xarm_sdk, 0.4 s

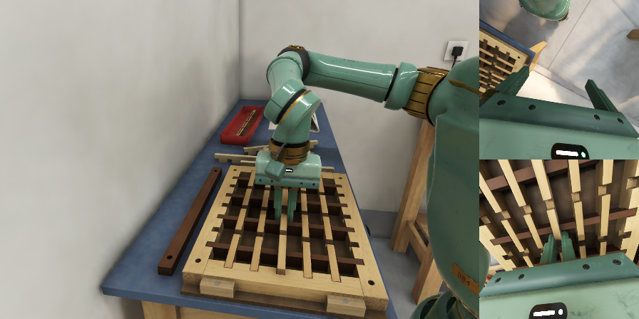R 479 -123 29, 0 0 -100, 94 -34 0, 11. L 356 206 221, 0 0 -100, 0 100 0, 110. Base. Camera 644 323 361, -16 -89 -42, -98 17 0
right.set_servo_cartesian([478.6, -122.9, 29.3, 180.0, -0.3, 70.4])
right.set_gripper_position(87)
left.set_servo_cartesian([356.1, 206.4, 221.0, -179.9, -0.1, -179.9])
left.set_gripper_position(850)
base.move(0.0, 0.0, 0.0)

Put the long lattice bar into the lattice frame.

right.set_servo_cartesian([478.7, -122.8, 25.8, 179.9, -0.1, 70.4])
right.set_gripper_position(1)
left.set_servo_cartesian([356.2, 206.4, 220.9, -179.9, -0.1, -179.9])
base.move(0.2, 0.1, 0.0)
